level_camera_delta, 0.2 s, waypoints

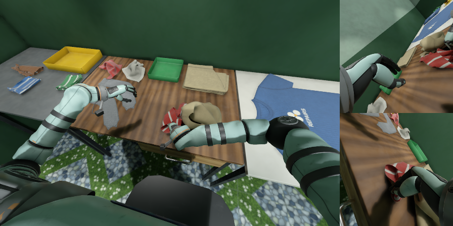R 1 579 278, -1 100 2, -21 -2 98, 0, tips 10 34 104, 17 33 102, 2 40 106. L -190 430 400, 38 88 27, -72 47 -51, 22, tips 13 -22 104, 18 -57 105, 4 -57 105. Base. Head 14 49. Camera 1382, -2 81 58, 100 2 0

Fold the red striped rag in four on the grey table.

R498486501502500500500t507533480i497484489m503486492 L500500500500500500499t499501500i500500500m500500500 E499500
